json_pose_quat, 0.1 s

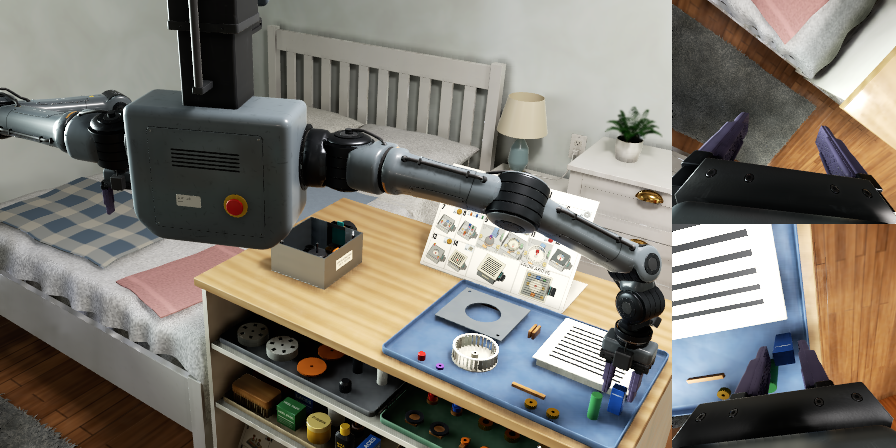R 7 -831 62, 0 0 -100, -43 -90 0, 40. L 331 401 182, 1 0 -100, 0 -100 0, 94. Base. Camera -1273 -488 1004, 88 18 -44, 20 -98 2
{"right": {"position": [0.007, -0.831, 0.062], "rotation": [0.000, -0.976, 0.219, -0.001], "gripper": 0.040}, "left": {"position": [0.331, 0.401, 0.182], "rotation": [0.000, -1.000, 0.002, -0.004], "gripper": 0.094}, "base": [0.000, 0.000, 0.000]}

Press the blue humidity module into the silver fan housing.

{"right": {"position": [0.007, -0.831, 0.057], "rotation": [-0.001, -0.976, 0.219, -0.001]}, "left": {"position": [0.331, 0.401, 0.181]}}
